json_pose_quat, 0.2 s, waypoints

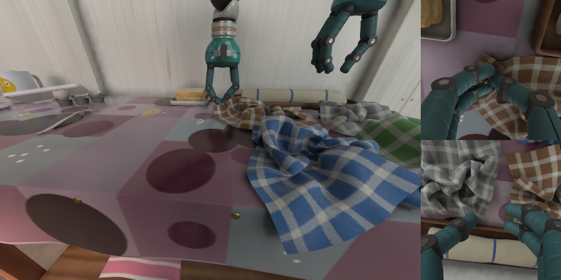R 560 -230 922, -1 -1 -100, -19 98 -1, 31, tips 0 -25 145, 12 24 146, -12 23 146. L 603 21 831, 0 0 -100, 8 -100 0, 0, tips 0 7 145, 12 -4 146, -12 -4 146. Base. Head 6 29. Camera 185 9 925, 87 9 -48, 10 -99 0
{"right": {"position": [0.560, -0.230, 0.922], "rotation": [0.005, 0.097, -0.995, 0.004], "gripper": 0.031, "thumb": [0.000, -0.025, 0.145], "index": [0.012, 0.024, 0.146], "middle": [-0.012, 0.023, 0.146]}, "left": {"position": [0.603, 0.021, 0.831], "rotation": [0.001, -0.999, -0.038, -0.002], "gripper": 0.000, "thumb": [0.000, 0.007, 0.145], "index": [0.012, -0.004, 0.146], "middle": [-0.012, -0.004, 0.146]}, "base": [0.000, 0.000, 0.000], "head": [0.101, 0.499]}

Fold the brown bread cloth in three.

{"right": {"position": [0.564, -0.217, 0.915], "rotation": [0.003, 0.067, -0.998, 0.003], "gripper": 0.032, "index": [0.012, 0.023, 0.146]}, "left": {"position": [0.603, 0.043, 0.831], "rotation": [0.004, -1.000, -0.025, 0.002], "thumb": [0.000, -0.026, 0.122], "index": [0.012, 0.022, 0.131], "middle": [-0.012, 0.021, 0.131]}, "head": [0.102, 0.499]}
